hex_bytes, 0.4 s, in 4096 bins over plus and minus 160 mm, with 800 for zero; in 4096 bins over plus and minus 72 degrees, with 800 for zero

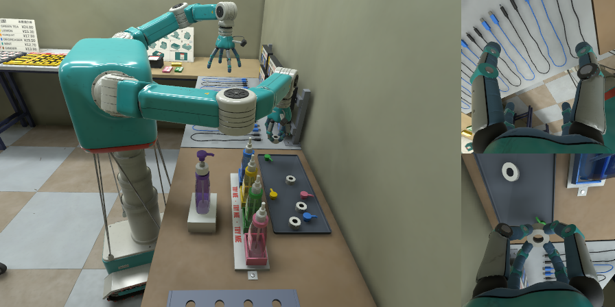R 188 457 774, 1 100 0, -68 1 73, 26, tips 0 -19 122, 20 0 122, 0 20 122, -20 0 123. L -14 309 1146, 0 100 0, 31 0 -95, 126, tips 0 73 123, 73 0 123, 0 -73 123, -73 0 123. Base. Camera 602, 3 57 82, 100 -5 0

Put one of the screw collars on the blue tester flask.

B268194CC7F9803340E9A800800800800800800800800800800800800800800800800800800000800800800800800800800800800800800800800800800
